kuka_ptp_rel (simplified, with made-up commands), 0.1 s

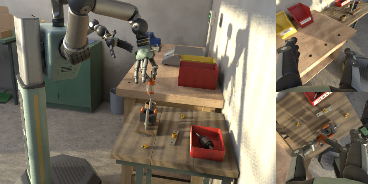R joints 20 138 -8 131 -77 23 -76, 327 -523 235, 10 -37 -92, -95 -32 2, 15, tips 0 -18 144, 23 81 144, 0 15 146, -23 78 145. L joints 50 55 -26 128 -65 8 158, 494 78 205, 29 -83 -48, -95 -19 -25, 126, tips 0 76 145, 23 -74 147, 0 -74 147, -23 -74 147. Torso joints 613. Camera -352 -1507 621, 49 79 -36, 86 -51 5

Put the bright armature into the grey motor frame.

R: PTP_REL {A1 0.28, A2 1.03, A3 -3.70, A4 0.30, A5 2.33, A6 -1.28, A7 0.94}
R: GRIP(0.1)
L: PTP_REL {A1 -0.04, A2 0.06, A3 0.04, A4 -0.08, A5 0.03, A6 0.10, A7 -0.07}
